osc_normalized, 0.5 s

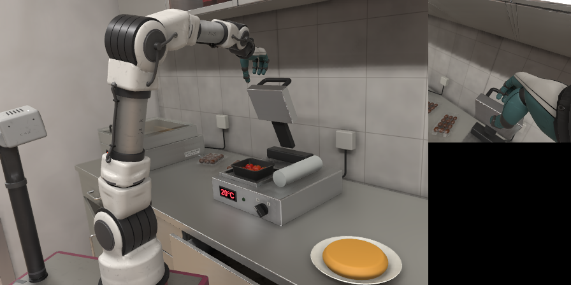R 849 -268 449, 47 15 -87, 86 -30 41, 39, tips 15 18 124, 21 72 125, 4 73 125, -13 75 122. Camera -382 -629 551, 89 38 -25, 37 -92 -9

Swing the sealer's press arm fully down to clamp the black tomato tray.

[0.434, -0.280, 0.060, -0.089, -0.055, 0.017, 0.17, 0.000, -0.014, 0.001, 0.000, 0.016, 0.000, 0.001, 0.004, 0.006, 0.000, 0.000, 0.000]
